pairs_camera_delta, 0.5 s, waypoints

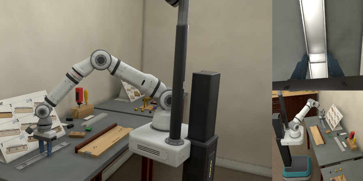R -457 315 1258, -3 98 20, -90 -11 42, 39. Base. Camera 587, 3 -98 -20

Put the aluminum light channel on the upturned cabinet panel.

position x=+36 y=-52 z=+13 rotation rx=+0.3 ry=+0.2 rz=+0.2 grip=-39
